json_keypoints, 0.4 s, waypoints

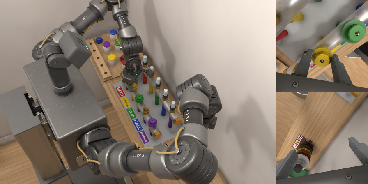R 405 -335 388, 0 0 -100, 76 65 0, 110. L 400 146 121, 0 0 -100, -87 -50 0, 40. Base. Camera -54 -722 1422, 28 51 -81, 87 -50 -1
{"right": {"points": [405.0, -334.4, 507.6, 355.3, -376.7, 387.8, 454.5, -292.7, 387.5]}, "left": {"points": [399.9, 146.4, 241.4, 373.7, 131.5, 121.5, 425.4, 161.3, 121.3]}, "base": [0.0, 0.0, 0.000]}

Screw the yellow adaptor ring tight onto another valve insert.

{"right": {"points": [405.5, -334.7, 506.7, 355.6, -376.9, 386.9, 454.8, -292.9, 386.5]}, "left": {"points": [400.6, 145.7, 240.4, 377.3, 156.2, 120.5, 423.5, 135.8, 120.3]}}
